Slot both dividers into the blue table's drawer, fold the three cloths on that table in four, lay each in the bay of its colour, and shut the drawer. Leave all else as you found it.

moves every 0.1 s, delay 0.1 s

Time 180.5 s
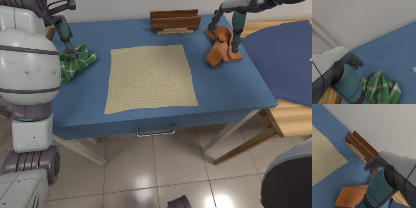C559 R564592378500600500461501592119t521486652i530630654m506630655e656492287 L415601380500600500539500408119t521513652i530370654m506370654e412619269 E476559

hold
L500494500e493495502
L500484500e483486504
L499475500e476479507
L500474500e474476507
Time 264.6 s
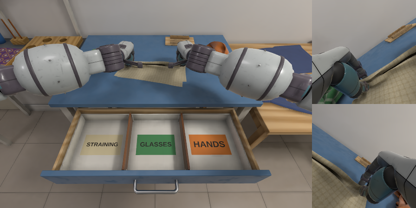C550 R534616414501591542496458591000t521549651i530566653m506565653e628573299 L469615415500591542494542409000t522451652i530431654m506432654e370564304 E500550

Rt500481502i500520501m500519501 Lt499520501i500482500m500483501
Ri500512500 Lt500513500i500489500m500491500
Ri500504500 Lt500507500m500497500
Rt500497501
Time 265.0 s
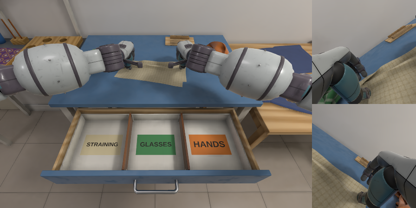C550 R534616414501591542496458590034t521532653i530586654m506586654e628573300 L469614415500591542494542409034t521468652i530414654m506414654e370564304 E500550

Rt500497501 Lt500504501
Lt500505501
Rt500497501
Rt500496501
Lt500505501
R500500500 L500500501
R500490500 L500490501t500505501
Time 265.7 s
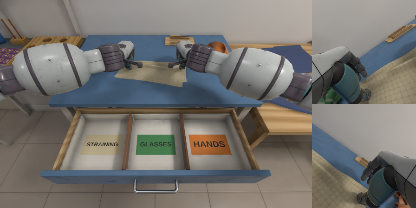C550 R534616414501591542496458591035t521531653i530586654m506586654e628573300 L469614415500591542494542409035t521469653i530414654m506414654e370564304 E500550

R501477500t500496500 L500477500
R504465497497497499500t500499500e508477502 L496466497497503500500t500501500e491477498
R508464493494493498500t500502499e513468499 L491464493494507501500t500498499e486469496
R512470490490489497500 L487470491490511502500t500497499
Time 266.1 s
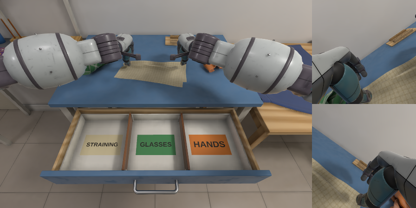C550 R535606413500592540493460591039t521527654i530586654m506587654e629569299 L468605414501592540491540409039t521473654i530414654m506414654e369560304 E500550

R515479488487487497500 L486481488488513503500
R516485489486486497500 L484488489487514503500t500499500
R516490489486486497500 L484491489486514503500
R516492488486486497500 L484492489486514502500
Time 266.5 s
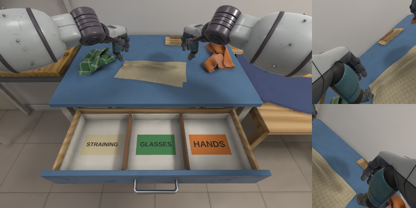C550 R541598408499597524475476594036t521530653i530586654m506587654e636556297 L462597409502597525473524407037t521471653i530414654m506414654e363548300 E500550

R516492487486486497500 L484493488486514502500
R516492487486486497500 L484494488486515502500e495483496
R515492489487486497500e503484499 L485494489487514503500e498485498
R510495493491490498500 L490495493491509502500
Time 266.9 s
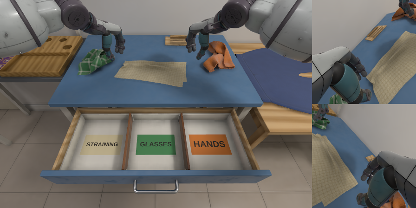C550 R548594401500600504454496589036t521530653i530586654m506587654e639547295 L455594403501600504452504413036t521471653i530414654m506414654e359539298 E500550

hold
hold
R500500500
L500500500
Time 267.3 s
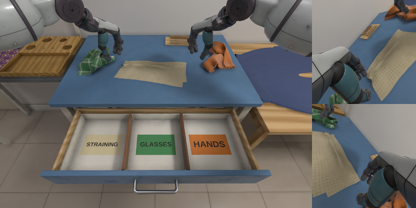C550 R549594400501600501451500587036t521530653i530586654m506587654e639546295 L454594402500600500449500414036t521471653i530414654m506414654e359538298 E500550

hold
R500500499
hold
R500500499
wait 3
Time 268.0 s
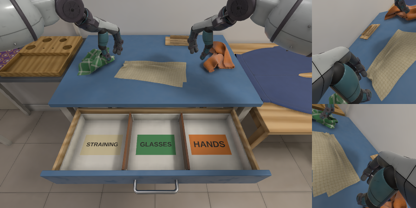C550 R549594400501600501451500587036t521530653i530586654m506587654e639546295 L454594402500600500449500414036t521471653i530414654m506414654e360538298 E500550

R492503495499493500500t500496500i500504500m500504500
R484507490499485500500t500492500i500507500m500507500
R480510487500481500500i500507500m500507500
R480510487500480500500
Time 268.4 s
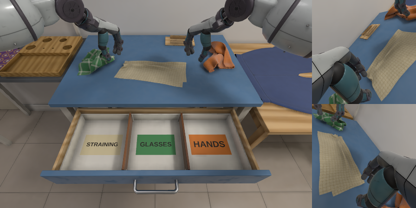C550 R545595397501600500440500580047t521524653i530592654m506592654e639547296 L454594402500600500449500414036t521471653i530414654m506414654e359538298 E500550

R480510487499480501500
R480509488499481501500e493507506
R480510487499481500500e492505507
R480509487499480500500e490505509
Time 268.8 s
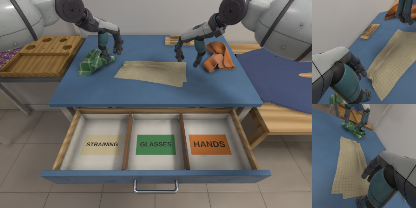C550 R536599392500600500420500561052t521522653i530594654m506594654e636550298 L454594402500600500449500414036t521471653i530414654m506414654e359538298 E500550

R480510487499480500500
R481510488500481501500
R480509487499481501500
R481510487499481500500
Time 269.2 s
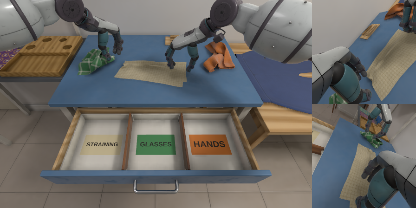C550 R528603387500600500407500536052t521522653i530594654m506594654e632553301 L454594402500600500449500414036t521471653i530414654m506414654e360538298 E500550

R480514487499481500500
R481520488500482500500
R487527492499488500500e489511506
R494531497499495500500
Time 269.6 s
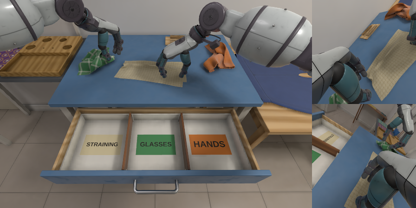C550 R520610382500600500401500511052t521522653i530594654m506594654e626558305 L454594402500600500449500414036t521471653i530414654m506414654e360538298 E500550

R499526499
R500519499500500500500
R501508500
hold
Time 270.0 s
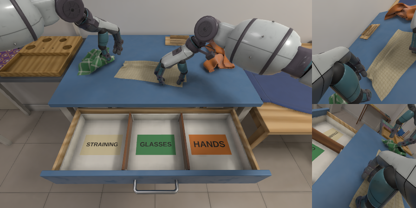C550 R519618382499600499400499509052t521522653i530594654m506594654e624562306 L454594402500600500449500414036t521471653i530414654m506414654e359538298 E500550

hold
hold
Rt500504500i500497500m500497500
Rt500508500i500494500m500494500
Rt500511500i500490500m500491500
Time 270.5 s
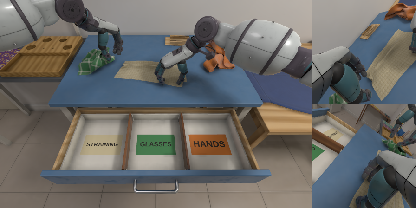C550 R520618382499600500400500509050t521522653i530594654m506593654e624563306 L454594402500600500449500414036t521471653i530414654m506414654e360538298 E500550

Rt500512500i500489500m500490500
Rt500510500i500489500m500489500
Rt501510500i500489500m500490500
R500505501t501509500i500495500m500496500
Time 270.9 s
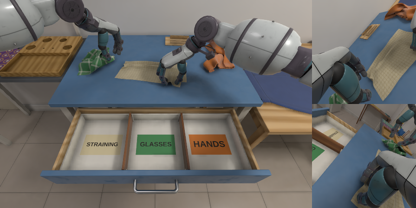C550 R520618382500600499400500509027t521533653i530581655m506580654e624562306 L454594402500600500449500414036t521471653i530414654m506414654e360538298 E500550

Rt501504500i500495500m500497500
Rt500505500
Rt501513497i500492498m500496499
Rt502526491i500485494m501492497
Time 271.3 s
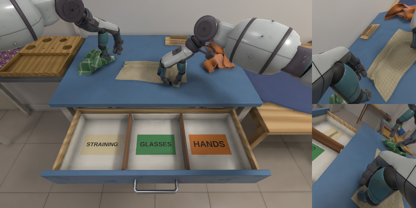C550 R520618382500600499400501509018t521536654i530575655m506575654e624562306 L454594402500600500449500414036t521471653i530414654m506414654e359538298 E500550

Rt503528490i500484494m501491497
Rt501513496i500493498m500495499
Rt501507498i499495499m500499500
Rt501504499i499496499m500501501
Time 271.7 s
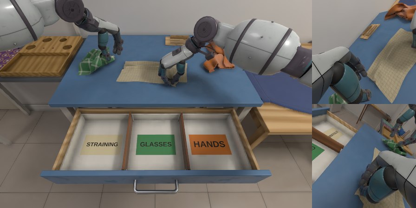C550 R520619382500600499400500509000t522551650i530567652m506567652e624562306 L454594402500600500449500414036t521471653i530414654m506414654e360538298 E500550

Rt501501500i499498500
Rt501499500i500499500m500502501
hold
Rt501506499i500496499m500499500
Rt502510497i500493498m500497499
R501501500t502511497
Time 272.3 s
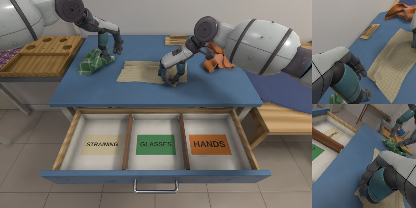C550 R520619382500600499400500509000t521549651i530567653m506569653e624563306 L454594402500600500449500414036t521471653i530414654m506414654e360538298 E500550

R501500500m500498499
Rm500498500
R500498500t502511496i499492497
R500490500
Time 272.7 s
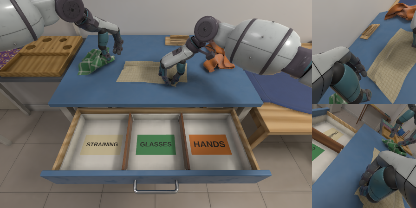C550 R520618382500600499400500509000t521550651i530567653m506566652e624562306 L454594402500600500449500414036t521471653i530414654m506414654e360538298 E500550

R500481500i499491497
R501476500m500498499
R500477500e501488502
R500485500
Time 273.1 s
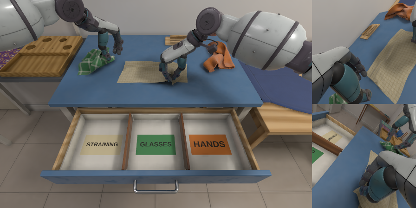C550 R520611382500600500400500509000t521550651i529567653m506566652e625560306 L454594402500600500449500414036t521471653i530414654m506414654e360538298 E500550

hold
hold
hold
hold
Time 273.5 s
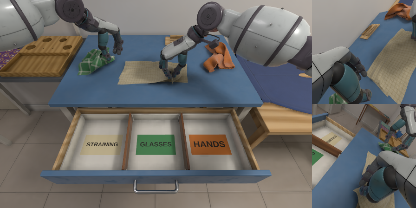C550 R520608382500600499400500509000t521550651i529567654m506566652e625558306 L454594402500600500449500414036t521471653i530414654m506414654e359538298 E500550

hold
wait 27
R495501500 L504503496500508500500t500502500i500498500m500498500
R490502501 L508505492500516500500t500505500i500494500m500495500
R487503501 L509507491500520500500t500507500i500492500m500492500
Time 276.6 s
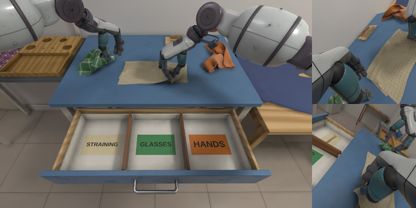C550 R518609382500600499400500509000t521550651i529566654m506566652e624558307 L455595401500600500443500418039t521472653i530413654m506413654e359539298 E500550

R487502501 L509507491500520499500m500494500
R487502501 L509508491500520499500e503507503
R488502501 L510507491500520500500e504506504
R493501501 L510506491499520500500e507507507
